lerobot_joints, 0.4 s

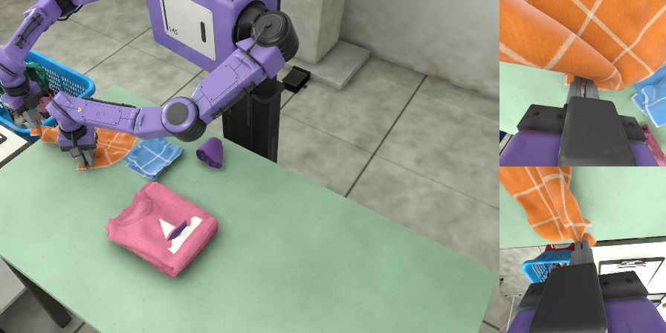R joints 53 56 122 100 -72 -114 -28, 505 -287 897, 0 0 -100, 97 23 0, 2. L joints 61 -8 97 60 -88 -103 -32, 466 -123 813, 0 0 -100, -74 68 0, 11. Torso joints 782. Base. Camera 815 829 1835, -48 -43 -76, -66 75 0
{"right_j1.pos": 52.7, "right_j2.pos": 55.7, "right_j3.pos": 121.7, "right_j4.pos": 100.1, "right_j5.pos": -72.1, "right_j6.pos": -113.9, "right_j7.pos": -27.9, "right_grip.pos": 2, "left_j1.pos": 61.4, "left_j2.pos": -8.2, "left_j3.pos": 96.8, "left_j4.pos": 60.4, "left_j5.pos": -87.8, "left_j6.pos": -102.9, "left_j7.pos": -32.3, "left_grip.pos": 11, "t1.pos": 781.6, "forward.pos": 0.0, "left.pos": 0.0, "turn_left.pos": 0.0}

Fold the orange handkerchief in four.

{"right_j1.pos": 52.8, "right_j2.pos": 55.6, "right_j3.pos": 121.6, "right_j4.pos": 99.9, "right_j5.pos": -72.0, "right_j6.pos": -114.0, "right_j7.pos": -27.9, "right_grip.pos": 0, "left_j1.pos": 61.1, "left_j2.pos": -7.3, "left_j3.pos": 96.2, "left_j4.pos": 61.7, "left_j5.pos": -87.4, "left_j6.pos": -103.1, "left_j7.pos": -31.4, "left_grip.pos": 6, "t1.pos": 781.3, "forward.pos": 0.0, "left.pos": 0.0, "turn_left.pos": 0.0}
